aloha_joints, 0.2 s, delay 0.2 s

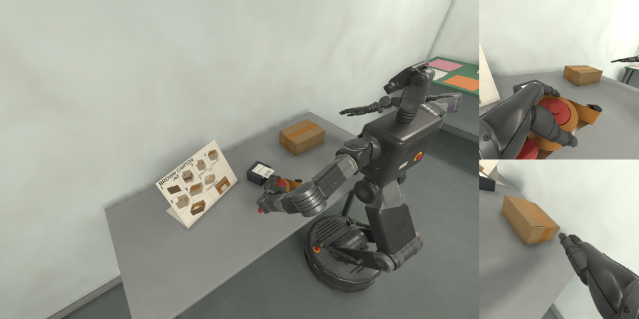R joints 18 82 -37 104 116 -27 -37, 429 -355 930, 15 26 -95, 82 50 26, 29, tips 55 104 74, 27 143 96, 4 153 102, -18 145 97, -41 125 83. L joints 80 105 -127 99 6 51 95, 245 403 917, 4 -76 -65, -95 18 -27, 96, tips 19 6 125, 22 -100 126, 1 -109 123, -14 -109 121, -27 -104 102. Torso joints 347. Base. Camera -394 950 1876, 67 -32 -67, -50 -86 -8
[1.401, 1.832, -2.225, 1.727, 0.102, 0.888, 1.662, 1.00, 0.019, 0.006, 0.125, 0.022, -0.100, 0.126, 0.001, -0.109, 0.123, -0.014, -0.109, 0.121, -0.027, -0.104, 0.102, 0.307, 1.435, -0.641, 1.809, 2.017, -0.475, -0.654, 0.30, 0.055, 0.104, 0.074, 0.027, 0.143, 0.096, 0.004, 0.153, 0.102, -0.018, 0.145, 0.097, -0.041, 0.125, 0.083, 0.347, 0.000, 0.000, 0.000]

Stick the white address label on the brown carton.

[1.256, 1.798, -2.245, 1.630, 0.247, 0.982, 1.630, 0.84, 0.011, -0.038, 0.125, 0.019, -0.092, 0.127, 0.003, -0.094, 0.125, -0.010, -0.094, 0.124, -0.022, -0.094, 0.107, 0.305, 1.432, -0.642, 1.806, 2.019, -0.473, -0.660, 0.30, 0.055, 0.104, 0.074, 0.027, 0.143, 0.096, 0.004, 0.153, 0.102, -0.018, 0.144, 0.098, -0.041, 0.125, 0.083, 0.348, 0.000, 0.000, -0.001]
